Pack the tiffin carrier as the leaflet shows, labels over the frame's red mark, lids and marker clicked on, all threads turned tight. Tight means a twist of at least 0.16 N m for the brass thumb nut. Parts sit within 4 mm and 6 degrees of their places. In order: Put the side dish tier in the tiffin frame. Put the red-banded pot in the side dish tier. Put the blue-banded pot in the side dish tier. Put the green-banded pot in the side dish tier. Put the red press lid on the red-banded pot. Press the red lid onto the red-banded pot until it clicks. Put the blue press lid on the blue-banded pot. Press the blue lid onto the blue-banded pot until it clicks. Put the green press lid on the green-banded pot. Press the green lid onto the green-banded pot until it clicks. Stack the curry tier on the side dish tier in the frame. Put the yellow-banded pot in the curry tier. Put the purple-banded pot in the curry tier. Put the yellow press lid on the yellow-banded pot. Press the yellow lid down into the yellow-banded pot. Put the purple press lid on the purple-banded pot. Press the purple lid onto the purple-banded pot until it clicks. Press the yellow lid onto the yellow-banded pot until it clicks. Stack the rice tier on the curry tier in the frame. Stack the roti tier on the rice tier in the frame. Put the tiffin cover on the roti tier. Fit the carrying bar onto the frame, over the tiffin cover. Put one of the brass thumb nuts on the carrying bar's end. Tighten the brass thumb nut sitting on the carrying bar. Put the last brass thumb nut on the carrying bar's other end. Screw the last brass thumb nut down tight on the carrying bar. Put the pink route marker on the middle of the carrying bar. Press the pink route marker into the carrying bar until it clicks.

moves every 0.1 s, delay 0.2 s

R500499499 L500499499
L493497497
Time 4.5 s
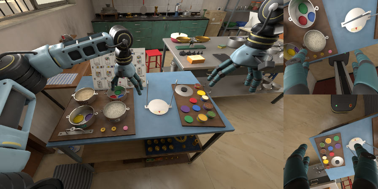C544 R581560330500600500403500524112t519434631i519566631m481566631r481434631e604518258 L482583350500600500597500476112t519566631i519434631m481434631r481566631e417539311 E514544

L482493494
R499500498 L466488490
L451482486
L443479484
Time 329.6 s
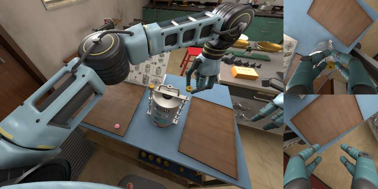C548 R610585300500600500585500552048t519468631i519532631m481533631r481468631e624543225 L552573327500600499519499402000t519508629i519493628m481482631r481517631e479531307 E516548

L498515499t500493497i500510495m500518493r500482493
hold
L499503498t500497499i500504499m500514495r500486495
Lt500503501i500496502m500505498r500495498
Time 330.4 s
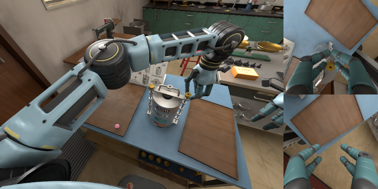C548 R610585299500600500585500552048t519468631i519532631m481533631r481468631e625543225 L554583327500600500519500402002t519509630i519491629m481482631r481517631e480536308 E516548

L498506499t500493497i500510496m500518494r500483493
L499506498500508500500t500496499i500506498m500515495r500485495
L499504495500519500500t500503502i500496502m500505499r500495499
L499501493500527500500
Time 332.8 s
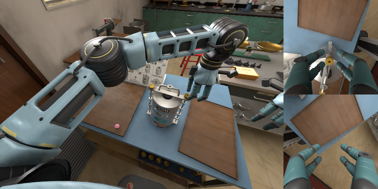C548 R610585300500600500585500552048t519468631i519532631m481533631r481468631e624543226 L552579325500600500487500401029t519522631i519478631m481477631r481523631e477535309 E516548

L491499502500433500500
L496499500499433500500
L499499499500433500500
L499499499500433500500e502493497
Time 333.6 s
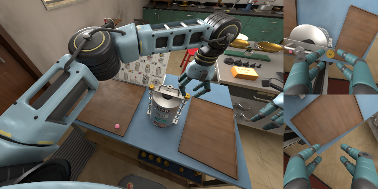C548 R610585300500600500585500552048t519468631i519532631m481533631r481468631e625543225 L548578327500600500600500492029t519522631i519477631m481477631r481523631e473531310 E516548

L498500499500433500500i500505500m500505500
L499500499500433500500t500495500i500505500m500505500r500495500
L499499499500433500500t500495500i500505500m500505500r500495500
L499501499500433500500t500495500i500505500m500505500r500495500
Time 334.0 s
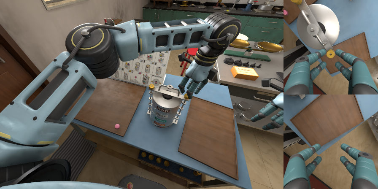C548 R610585300500600500585500552048t519468631i519532631m481533631r481468631e625543225 L548578327500600500574500568020t519518631i519482631m481481631r481519631e473529309 E516548

L498505499500433500500t500495500i500505500m500505500r500495500
L498508499500433500500t500495500i500505500m500505500r500495500
L498509499500433500500t500495500i500505500m500505500r500495500
L498509499500433500500t500495500i500505500m500505500r500495500e502495497
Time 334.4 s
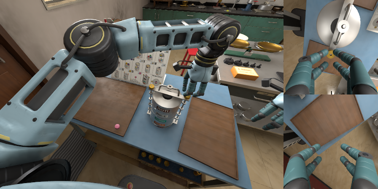C548 R610585300500600500585500552048t519468631i519532631m481533631r481468631e625543225 L548579327500600500501500600009t519512631i519487631m481487631r481514631e473527309 E516548

L499509499500433499500t500495500i500505500m500505500r500495500e502494496
L499508499500433499500t500496500i500505500m500505500r500495500
L499506499500433499500t500499500i500502500m500502500r500497500
L499504499499447500500t500495498i500507497m500506498r500495498
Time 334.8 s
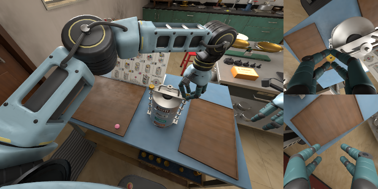C548 R610586300500600500585500552048t519468631i519532631m481533631r481468631e625543225 L548582327500600500435500576000t519507631i519492631m481492631r481509631e473525308 E516548

L498502499499469500500t500490495i500514493m500514493r500488494
L498501499500503500500t500486493i500521489m500520489r500481490
L498500499500536500500t500488494i500518491m500517491r500484492
L498500499500559500500t500490496i500514493m500514493r500488494
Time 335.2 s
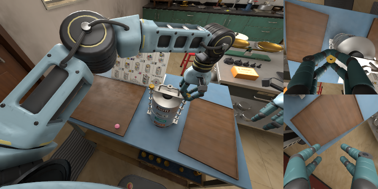C548 R610585300500600500585500552048t519468631i519532631m481533631r481468631e625543225 L548584327500600500402500520000t519505631i519494631m481494631r481506631e474524307 E516548

L499500499500569500500t500489495i500516492m500513493r500487493
L499500499500572500500t500488494i500518490m500515492r500485492
L499500499500572499500t500489494i500519490m500516491r500482491
L498500499500572499500r500482490
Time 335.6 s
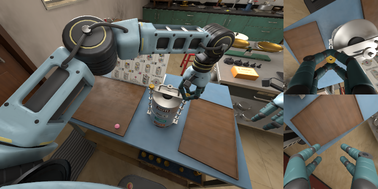C548 R610585299500600500585500552048t519468631i519532631m481533631r481468631e625543225 L548584327500600500436500577000t519503630i519495631m481497630r481505630e473526308 E516548

L499500499500572500500
L499500499501572500500i500519489
L499500499501573500500m500517490
L499500499500573499500t499489494
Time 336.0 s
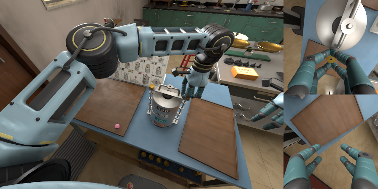C548 R610585300500600500585500552048t519468631i519532631m481533631r481468631e625543225 L548584327500600499518501598000t519503630i519495631m481496630r481506631e473529310 E516548

L499500499500573500500
L499500499500572500500
L499500499500572500500
L499500499500572499500
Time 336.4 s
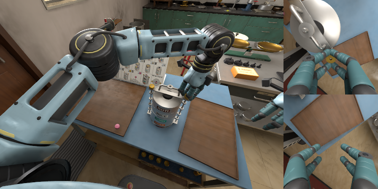C548 R610585300500600500585500552048t519468631i519532631m481533631r481468631e625543225 L548584326500600500588500548000t519503630i519493632m481496630r481506631e473532311 E516548

L499500499500572499500
L499500499500573499500
L499500499500573500500
L499500499500572500500
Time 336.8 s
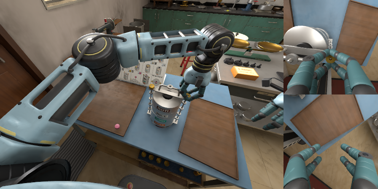C548 R610585299500600500585500552048t519468631i519532631m481533631r481468631e625543225 L548584327500600500593500463000t519503630i519493632m481496630r481506631e473534311 E516548

L499500499500572500500
L499500499500572499500
L499500499500573499500e500500500
L499500499500573499500
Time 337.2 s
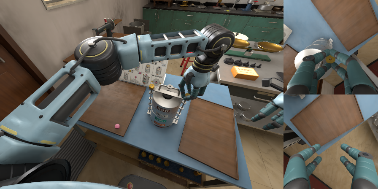C548 R610585300500600500585500552048t519468631i519532631m481533631r481468631e625543225 L548584327500600500531500405000t519503630i519493632m481496630r481506631e473536312 E516548

L499500499500572500500
L499500499500572500500
L499500499500572500500
L499500499500557500500
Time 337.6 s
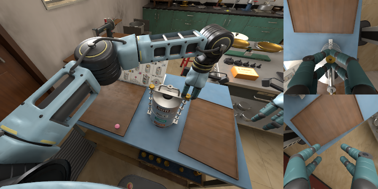C548 R610585300500600500585500552048t519468631i519532631m481533631r481468631e625543225 L548584327500600500456500410000t519503630i519493632m481496630r481506631e473536312 E516548

L499500499500534500500
hold
hold
hold
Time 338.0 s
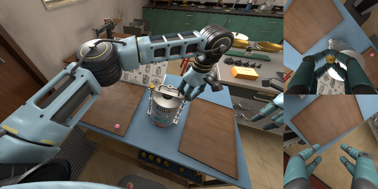C548 R610585299500600500585500552048t519468631i519532631m481533631r481468631e625543225 L548584327500600500408500462000t519503630i519493632m481496630r481507631e473537312 E516548

hold
L499499499t500491495i500518490m500514492r500484491
L499498499500496500500t500500498i500507495m500504497r500494496
L499495499500476500500t500508500i500496498m500493500r500505499
L499493499500452500500t499510501i500492500m500490501r500508500
L498492499500436500500m500491501
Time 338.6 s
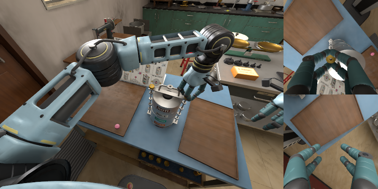C548 R610585299500600500585500552048t519468631i519532631m481533631r481468631e625543225 L548584327500600500408500460000t519505630i519493631m481495630r481507631e473537312 E516548

L498494499501429500500
L498496500501428500500
L498498500500428499500
L498499499500428499500
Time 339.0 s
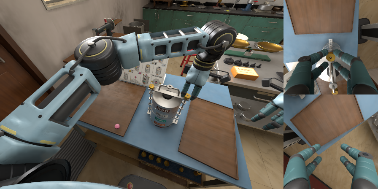C548 R610585300500600500585500552048t519468631i519532631m481533631r481468631e625543226 L548582327500600500460500408012t518514631i519486631m481486631r481514631e473536312 E516548

L498499499500428500500
L499499499500428500500
L499499499500428500500
L499500499500427500500
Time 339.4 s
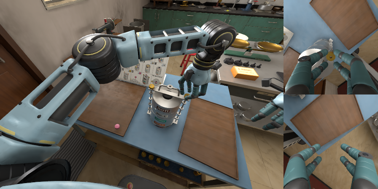C548 R610585300500600500585500552048t519468631i519532631m481533631r481468631e625543225 L548582327500600500545500411012t518514631i519486631m481485631r481515631e473534311 E516548

L498500499500427500500
L498500499500428500500
L498499499500428500500
L499499499500428500500e502491496
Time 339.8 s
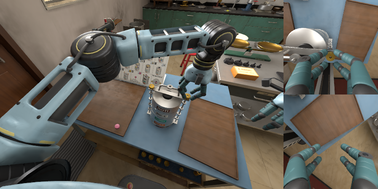C548 R610585300500600500585500552048t519468631i519532631m481533631r481468631e625543225 L548582327500600500598500479012t518514631i519486631m481485631r481515631e473533311 E516548

L499499499500428500500
L499499499500428500500
L499499499500428500500
L498499499500427500500
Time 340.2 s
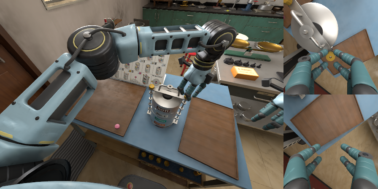C548 R610585300500600500585500552048t519468631i519532631m481533631r481468631e625543225 L548582327500600500579500561012t518514631i519486631m481485631r481515631e473530310 E516548

L498499499500427500500t500495500i500505500m500505500r500495500
L498500499500428500500
L499500499499428500500t500495500i500505500m500505500r500495500
L499502499499428500500t500495500i500506500m500505500r500495500
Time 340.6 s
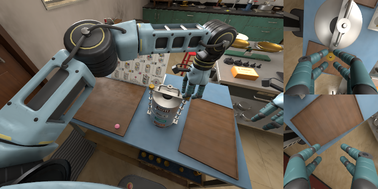C548 R610585300500600500585500552048t519468631i519532631m481533631r481468631e625543225 L548582327500600500503500600008t518512631i519487631m481487631r481513631e473527309 E516548

L499504499500428500500t500495500i500505500m500505500r500495500
L498505499500428500500i500505500m500505500r500495500
L498505499500432500500t500498499i500504498m500503499r500497499
L499504499500452500500t500492496i500512494m500511495r500490495
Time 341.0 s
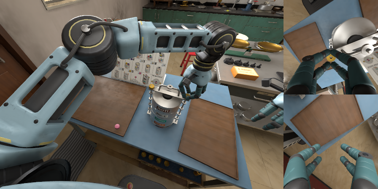C548 R610585300500600500585500552048t519468631i519532631m481533631r481468631e625543225 L548583327500600500425500566000t518507631i519493632m481493631r481507631e473525308 E516548

L499502500500479500500t500487494i500519490m500518490r500483491
L498500499500516500500t500486493i500520489m500520489r500481490
L498500499500546499500t500488494i500518491m500518491r500483491
L499500499500565499500t500487493i500520489m500519489r500482490
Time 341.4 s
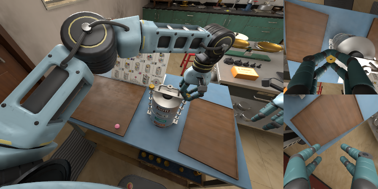C548 R610585300500600500585500552048t519468631i519532631m481533631r481468631e625543226 L548584327500600500402500522000t518506631i519495631m481494631r481506630e474524307 E516548

L499500499500571500500m500516491
L499500499500572500500i500518490
L499500499500572500500t500489495
L499500499500572500500m500516491
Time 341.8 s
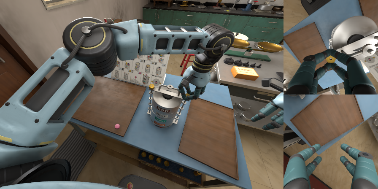C548 R610585300500600500585500552048t519468631i519532631m481533631r481468631e625543225 L548584327500600500443500582000t519504630i519496631m481497630r481505630e473526309 E516548

L499500499501573500500
L499500499501573500500
L499500499500573500500
L499500499500572500500
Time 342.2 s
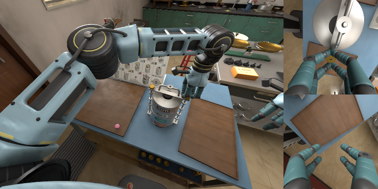C548 R610585300500600500585500552048t519468631i519532631m481533631r481468631e625543225 L548584327500600500528500596000t519504630i519495631m481497630r481505630e473529310 E516548

L499500499500572500500
L499500499500572499500e500503501
L498500499500572499500
L498500499500572499500
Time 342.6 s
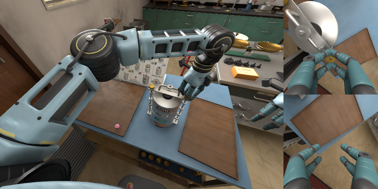C548 R610585300500600500585500552048t519468631i519532631m481533631r481468631e625543225 L548584327500600500592500540000t519503630i519494632m481497630r481505630e473532311 E516548

L498500499500573500500i500521488
L499500499500573500500
L499500500500573500500
L499500500500572499500
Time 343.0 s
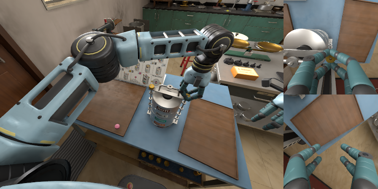C548 R610585300500600500585500552048t519468631i519532631m481533631r481468631e625543225 L548584327500600500589500455000t519504630i519493632m481498630r481505630e473533311 E516548

L499500500500572499500
L499500500500572500500
L499500499500572500500
L499500499500572500500
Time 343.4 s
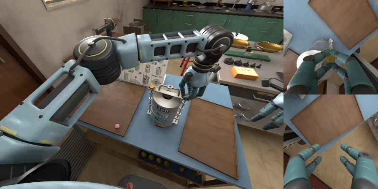C548 R610585300500600500585500552048t519468631i519532631m481533631r481468631e625543226 L548584327500600500522500402000t519504630i519493632m481498630r481506630e473535312 E516548

L499500499500573499500
L499500499500573500500
L499500499500569500500
L499500499500548500500
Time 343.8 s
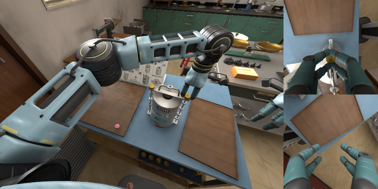C548 R610585300500600500585500552048t519468631i519532631m481533631r481468631e625543225 L548584327500600500439500421000t519504630i519493632m481498630r481506631e473537312 E516548

hold
L499500499500508500500
Lt500491495i500519490m500513493r500483491
Lt500492496i500516492m500509495r500487493
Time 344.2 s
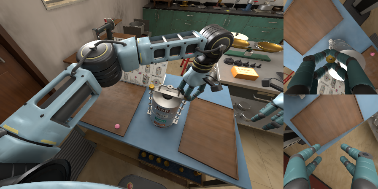C548 R610585299500600500585500552048t519468631i519532631m481533631r481468631e625543225 L548584327500600500407500463000t519504630i519493632m481498629r481506631e473538312 E516548

Lm500510495r500485493
Lt499491496i500517491m500511494
L499499499t499496498i500512494m500506497r500490495
L499498499500496499500t499504499i500501497m500495500r500500498
L499496499500475500500t500510501i500493499m500488502r500507500
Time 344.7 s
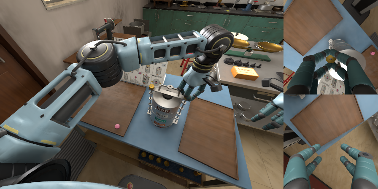C548 R610585299500600500585500552048t519468631i519532631m481533631r481468631e625543225 L548584327500600500407500464000t519504630i519493632m481498629r481506631e473538312 E516548

L498493499500452500500t500509501i500492500m500488502r500508501
L498493499500436500500t500507501m500489502r500507501
L498494499500430500500t500503500m500495500
L498497500500428500500t500501500
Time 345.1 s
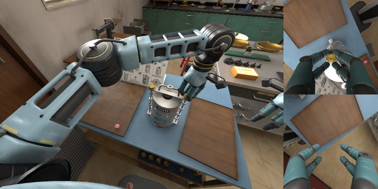C548 R610585299500600500585500552048t519468631i519532631m481533631r481468631e625543225 L548583327500600500425500433009t519513631i519488631m481488631r481512631e473537312 E516548

L498498500500427500500
L498499499501427500500e500493498
L498499499500428500500m500501500
L499499499500428500500
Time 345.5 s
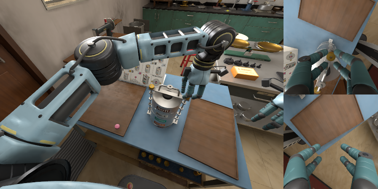C548 R610585300500600500585500552048t519468631i519532631m481533631r481468631e625543225 L548582327500600499492499400013t519515631i519486631m481485631r481515631e473536312 E516548

L499500499500428500500
L499500499500428500500
L498500499500428500500
L498499499500427500500
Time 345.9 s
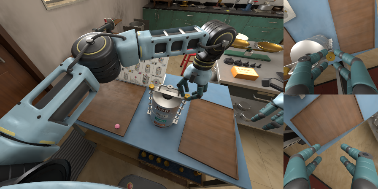C548 R610585300500600500585500552048t519468631i519532631m481533631r481468631e625543225 L548582327500600500579500439013t519515631i519486631m481486631r481515631e473533311 E516548

L498499499500427500500
L499499499500428500500
L499499499500428500500
L499499499500428500500e503491496
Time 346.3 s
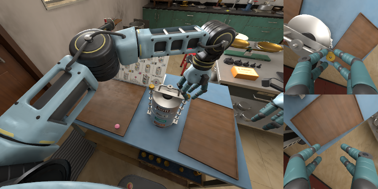C548 R610585300500600500585500552048t519468631i519532631m481533631r481468631e625543225 L548582327500600500597500522013t519515631i519486631m481486631r481515631e473532311 E516548

L498500499500428500500
L498499499500428500500
L498499499500428500500t500495500i500506500m500504500r500494500
L499499499500427500500
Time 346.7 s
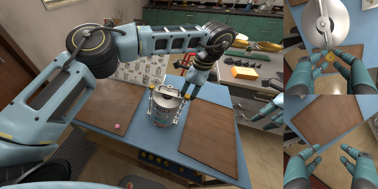C548 R610586300500600500585500552048t519468631i519532631m481533631r481468631e625543225 L548582327500600500545500589013t519515631i519486631m481486631r481515631e473529310 E516548

L499500499499427500500t500495500i500506500m500504501
L499502499499427500500t500495500i500506500m500504501r500494500
L498504499499428500500t500495500i500505500m500505500r500494500
L498505499500428500500t500495500m500506500
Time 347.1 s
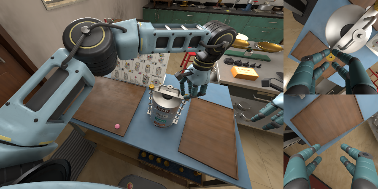C548 R610586300500600500585500552048t519468631i519532631m481533631r481468631e625543225 L548582327500600500460500591002t519510631i519491631m481489631r481509631e473526309 E516548

L498505499500432500500t500496498i500507497m500507497r500494497
L499504499500452500500t500490495i500515493m500514493r500487493
L499502500500479500500t500487493i500521489m500520489r500481489
L499501500500517500500t500486493i500521488m500521489r500480489
